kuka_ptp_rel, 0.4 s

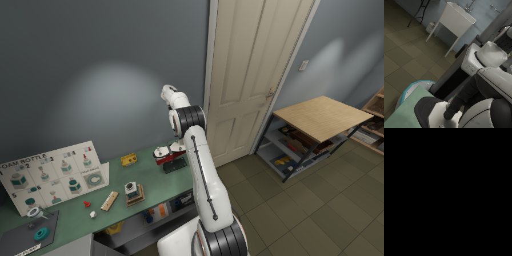R joints 10 48 59 -67 147 110, 600 -139 217, -5 0 -100, -100 -2 5, 21, tips 22 37 177, 22 97 178, 9 62 105, -14 57 94, -31 55 85. Torso joints 559. Base. Camera 18 116 835, 67 -36 -65, -47 -88 0

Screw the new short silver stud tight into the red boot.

PTP_REL {A1 -6.67, A2 -11.31, A3 18.88, A4 1.16, A5 -29.02, A6 -7.20}
GRIP(20.8)
